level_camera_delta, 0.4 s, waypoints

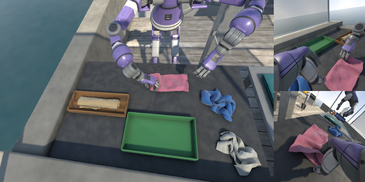R 13 829 545, 7 100 -1, 99 -7 -10, 31, tips 15 24 124, 21 70 125, 4 70 125, -13 71 122. L 275 666 533, -37 91 20, 48 0 88, 39, tips 15 -20 125, 21 -74 126, 4 -74 126, -13 -74 122. Base. Camera 1647, -9 85 52, 99 11 0

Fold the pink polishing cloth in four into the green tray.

R501506500500500500499t500501500i500499500m500499500r500496500 L500500500t500499500i500500500m500500500r500501500 B500500500
